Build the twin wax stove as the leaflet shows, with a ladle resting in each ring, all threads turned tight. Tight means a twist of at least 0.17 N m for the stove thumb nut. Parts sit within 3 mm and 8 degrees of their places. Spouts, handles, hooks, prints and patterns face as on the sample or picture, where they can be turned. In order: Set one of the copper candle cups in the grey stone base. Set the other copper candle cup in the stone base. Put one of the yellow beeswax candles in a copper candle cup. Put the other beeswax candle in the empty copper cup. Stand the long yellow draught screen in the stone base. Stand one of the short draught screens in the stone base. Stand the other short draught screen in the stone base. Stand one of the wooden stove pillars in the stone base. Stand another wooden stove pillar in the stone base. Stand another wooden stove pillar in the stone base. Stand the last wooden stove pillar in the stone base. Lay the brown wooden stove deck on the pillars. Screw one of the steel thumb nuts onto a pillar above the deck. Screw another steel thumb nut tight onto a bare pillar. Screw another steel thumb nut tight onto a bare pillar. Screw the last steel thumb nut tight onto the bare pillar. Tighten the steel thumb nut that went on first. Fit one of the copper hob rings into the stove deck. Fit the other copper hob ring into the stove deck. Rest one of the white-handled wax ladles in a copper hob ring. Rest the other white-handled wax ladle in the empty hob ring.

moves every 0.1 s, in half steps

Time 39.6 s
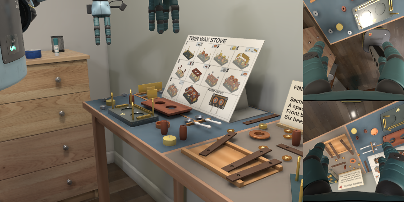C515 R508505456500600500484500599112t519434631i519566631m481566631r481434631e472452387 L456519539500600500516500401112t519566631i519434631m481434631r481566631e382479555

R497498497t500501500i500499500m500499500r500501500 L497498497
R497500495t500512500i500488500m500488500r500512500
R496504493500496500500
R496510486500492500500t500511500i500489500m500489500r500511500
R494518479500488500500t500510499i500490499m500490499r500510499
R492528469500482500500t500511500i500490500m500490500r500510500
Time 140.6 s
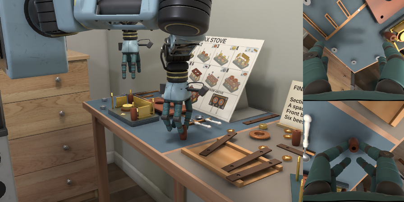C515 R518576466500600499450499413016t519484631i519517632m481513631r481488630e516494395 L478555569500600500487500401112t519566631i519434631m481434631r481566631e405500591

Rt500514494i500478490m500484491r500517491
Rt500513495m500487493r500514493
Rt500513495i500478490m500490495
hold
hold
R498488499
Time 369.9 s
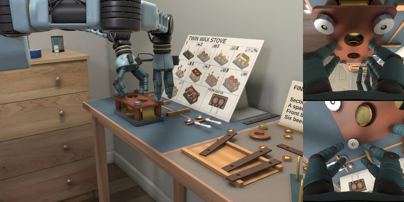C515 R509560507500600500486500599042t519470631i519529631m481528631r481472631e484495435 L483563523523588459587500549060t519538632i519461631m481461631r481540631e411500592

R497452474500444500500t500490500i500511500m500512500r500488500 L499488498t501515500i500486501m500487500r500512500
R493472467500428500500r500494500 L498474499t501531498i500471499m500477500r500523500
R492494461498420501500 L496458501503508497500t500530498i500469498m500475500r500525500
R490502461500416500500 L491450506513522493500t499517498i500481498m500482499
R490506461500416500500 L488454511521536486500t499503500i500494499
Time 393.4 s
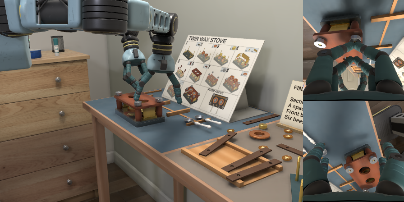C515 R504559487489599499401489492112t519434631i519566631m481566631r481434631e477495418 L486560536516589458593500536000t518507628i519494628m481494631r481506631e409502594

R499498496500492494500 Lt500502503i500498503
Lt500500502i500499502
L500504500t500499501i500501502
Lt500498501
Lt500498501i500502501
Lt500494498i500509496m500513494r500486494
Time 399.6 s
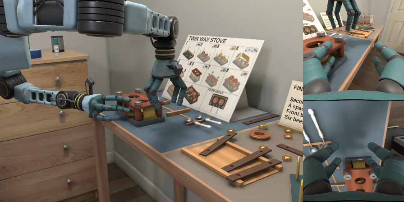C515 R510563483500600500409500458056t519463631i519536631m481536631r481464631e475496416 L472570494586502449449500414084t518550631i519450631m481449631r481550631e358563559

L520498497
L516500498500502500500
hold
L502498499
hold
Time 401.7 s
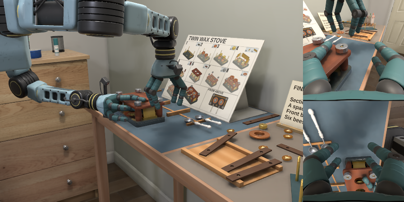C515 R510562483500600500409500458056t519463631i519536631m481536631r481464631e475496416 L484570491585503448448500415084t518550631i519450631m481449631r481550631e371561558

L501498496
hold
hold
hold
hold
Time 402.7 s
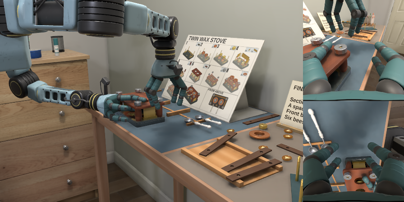C515 R510563483500600500409500458056t519463631i519536631m481536631r481464631e475496416 L484570490585503448448500415084t518550631i519450631m481449631r481550631e371561557

hold
hold
hold
hold
hold
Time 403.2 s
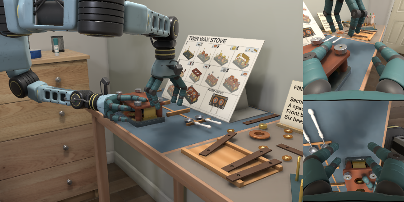C515 R510563483500600500409500458056t519463631i519536631m481536631r481464631e475496416 L484570490585503448448500415084t518550631i519450631m481449631r481550631e371561557

hold
hold
hold
hold
hold
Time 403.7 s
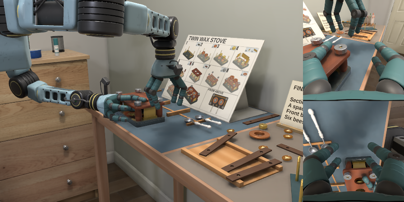C515 R510563483500600500409500458056t519463631i519536631m481536631r481464631e475496416 L484570490585503448448500415084t518550631i519450631m481449631r481550631e371561557

hold
hold
hold
hold
L497498503
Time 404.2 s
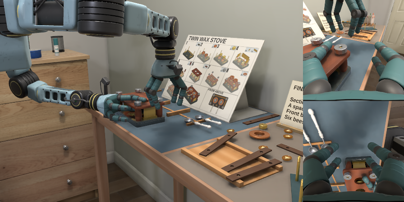C515 R510563483500600500409500458056t519463631i519536631m481536631r481464631e475496416 L484570490585503448448500415084t518550631i519450631m481449631r481550631e371561557

L493498506
L490498509
L484498510
L476498510
L465500509
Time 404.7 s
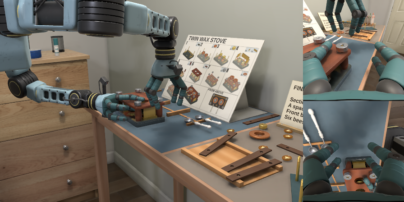C515 R510563483500600500409500458056t519463631i519536631m481536631r481464631e475496416 L482570492585503448448500415084t518550631i519450631m481449631r481550631e369562559

L453498510
L443498511
L437498512
L435498513e436504507
L435500513e436500507
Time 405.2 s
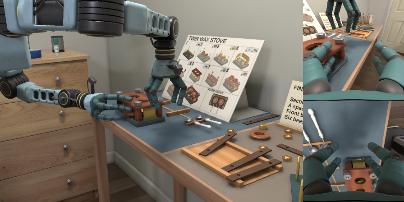C515 R510562483500600500409500458056t519463631i519536631m481536631r481464631e475496416 L472570494585503448448500415084t518550631i519450631m481449631r481550631e358563561

L437498512e441498511
L445488512494506502500e461494531
L457474516489512505500e484490556
L459454523480522511500e507480591
L457438534476530519500t500506500i500494500m500494500r500506500e525464626
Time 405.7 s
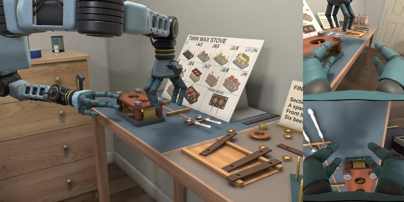C515 R510562483500600500409500458056t519463631i519536631m481536631r481464631e475496416 L462567496583503445445496417084t518550631i519450631m481449631r481550631e350562568

L460424554474536527500t500516500i500484500m500485500r500516500e538442651
L467416571479536537500t500514500e549418663
L485418587485532545500t500510500e549408646
L503424597493524551500e544408621
L521436602497512561500e544420588
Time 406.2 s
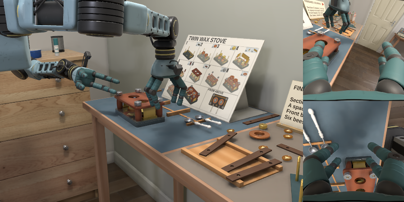C515 R510562483500600500409500458056t519463631i519536631m481536631r481464631e475496416 L455551511565513425432466435112t518566631i519434631m481435631r481566631e357547597

L535448602499500568500e546430565
L546468596499488575500
L553488583497480577500
L555506566495476576500
L553518552493472576500
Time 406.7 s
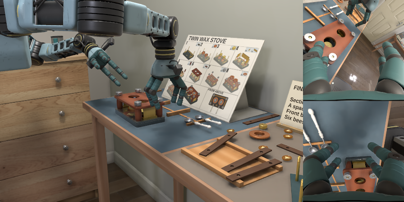C515 R510562483500600500409500458056t519463631i519536631m481536631r481464631e475496416 L464546530555543428463436433112t518566631i519433631m481434631r481566631e368536606

L551530538491468575500
L546540525490468573500
L543546514491468568500
L536548505491472562500
L529542499495476551500
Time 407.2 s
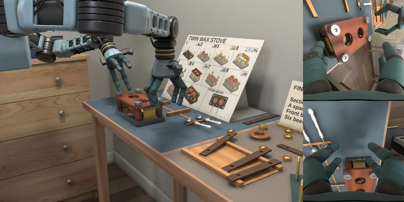C515 R510562483500600500409500458056t519463631i519536631m481536631r481464631e475496415 L474555535541564435514425435112t518566631i519433631m481434631r481566631e383533603

L520534497496480538500
L509520496500488523500
hold
hold
L496500501500500500500
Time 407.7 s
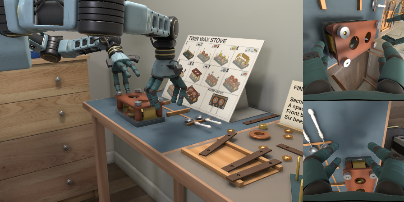C515 R510563483500600500409500458056t519463631i519536631m481536631r481464631e475496415 L477560535534570437533428439112t518566631i519433631m481434631r481566631e388532600

hold
hold
L501504496
L504510491
L509516485
L510518483
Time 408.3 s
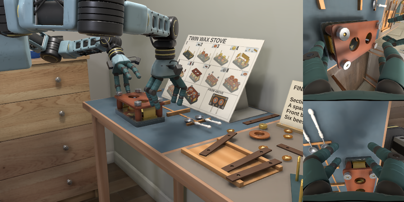C515 R510562483500600500409500458056t519463631i519536631m481536631r481464631e475496415 L478562533534570437533428439112t518566631i519433631m481434631r481566631e389533599

L509514481
L508508481
L506504484
L505500488
L502500493
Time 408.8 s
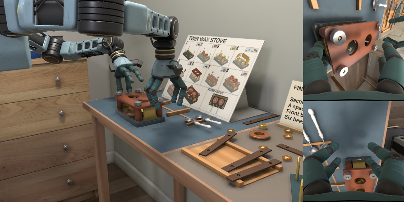C515 R510563483500600500409500458056t519463631i519536631m481536631r481464631e475496415 L480563530534570437533428439112t518566631i519433631m481434631r481566631e392533596

L500498494
hold
L499498496
hold
L499500498
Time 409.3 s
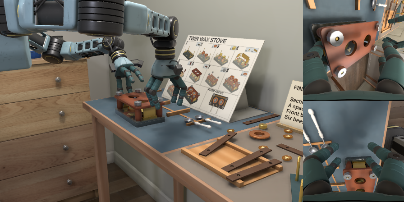C515 R510563483500600500409500458056t519463631i519536631m481536631r481464631e475496415 L481563529534570437533428439112t518566631i519433631m481434631r481566631e392533596

hold
hold
hold
hold
hold
L492498508
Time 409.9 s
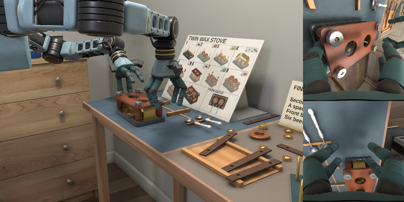C515 R510563483500600500409500458056t519463631i519536631m481536631r481464631e475496415 L481564529534570437533428439112t518566631i519433631m481434631r481566631e393533595

L487496520
L478486533
L470476545502498501500t500494500i500507500m500507500r500494500
L455474564507490504500t500488500i500513500m500513500r500488500
L438476578515480511500r500488500
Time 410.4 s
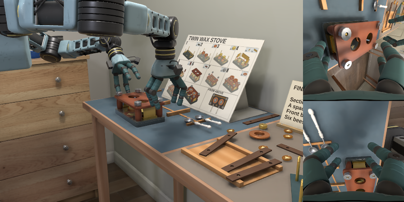C515 R510563483500600500409500458056t519463631i519536631m481536631r481464631e475496415 L477561536535571439534429438106t518561632i519439632m481440631r481562631e388532600

L421482595521472515500t500490499i500510499m500512500r500489500
L411484604525466518500t500490500i500510500m500512500r500489500
L407486611526464522500t500489500i500511500m500512500r500489500
L407488611525462524500t500488500i500511500m500512500r500489500
L408488613523462525500t500491500i500511500m500505500r500490500
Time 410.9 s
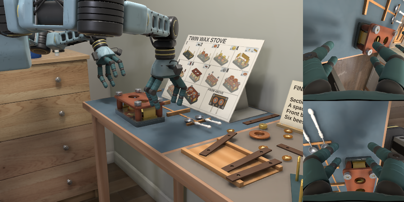C515 R510562483500600500409500458056t519463631i519536631m481536631r481464631e475496415 L460558557537584460557445439073t518544631i519455632m481457631r481545631e371524613

L408490613524462527500t500496500i500504500m500505500r500496500
L406488614522462527500t500497500i500504500r500496500
L406488614522462529500t500496500i500505500m500507500r500495500
L408488613521462532500t500488499i500517498m500518498r500482498
L408488615519462532500t500496499i500506499m500506499r500494499
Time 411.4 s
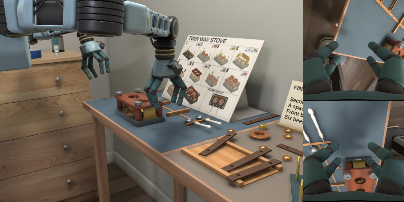C515 R510562483500600500409500458056t519463631i519536631m481536631r481464631e475496415 L440556581528594483580467451055t518535631i519464631m481465631r481536631e354514619

L410490614515462533500t500503500i500498500m500497500r500502500
L410490614513462534500
L411490612513462534500
L416490607511466532500i500497500m500496500r500503500
L432492586509472527500
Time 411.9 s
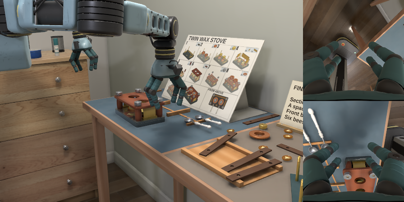C515 R510562483500600500409500458056t519463631i519536631m481536631r481464631e475496416 L422554605509600497596491472059t518538631i519463631m481463631r481537631e342506619

L452494560505480519500
L472496534
hold
hold
hold
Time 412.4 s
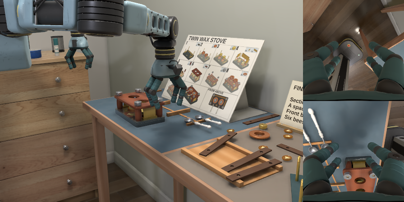C515 R510562483500600500409500458056t519463631i519536631m481536631r481464631e475496416 L416553613500600500598500481060t518538631i519462631m481462631r481538631e339504619

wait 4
L499500498
hold
hold
hold
B500499500
B501492500
B503478500
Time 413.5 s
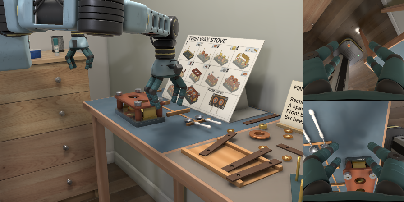C515 R510562482500600500409500458056t519463631i519536631m481536631r481464631e476496415 L416554612501600499598499481060t518538631i519462631m481462631r481538631e340504618

B505462500
B507450500
B508444500
B508445500
B507451500
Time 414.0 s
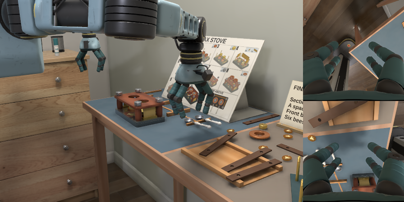C515 R527563463500600500409500458056t519463631i519536631m481536631r481464631e491496396 L433553593500600500598500481060t518538631i519462631m481462631r481538631e356504599

B505463500
B503478500
B503491500
B509492500
B520485499
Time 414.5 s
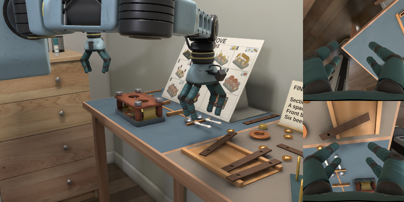C515 R534562455500600500409500458056t519463631i519536631m481536631r481464631e500496388 L439553585501600500598499481060t518538631i519462631m481462631r481538631e364504591

L505500497 B532475498
B541467496
B546461496
B549458496
B549459497
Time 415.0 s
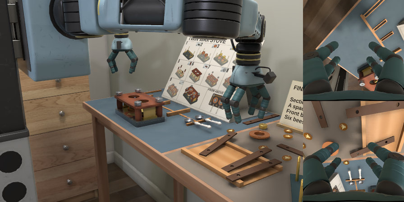C515 R561563450500600500409500459056t519463631i519536631m481536631r481464631e525496383 L469553581500600500598500480060t518538631i519462631m481462631r481538631e392505588

B546462497
B539468497
B530475498
B520484498
B509493499
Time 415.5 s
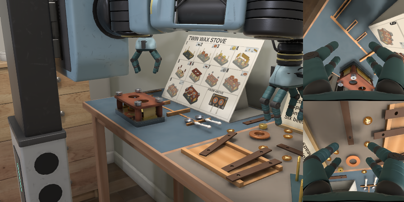C515 R585563444499600500409500460056t519463631i519536631m481536631r481464631e548496378 L494553576500600500598500479060t518538631i519462631m481462631r481538631e416504584

hold
hold
hold
hold
hold
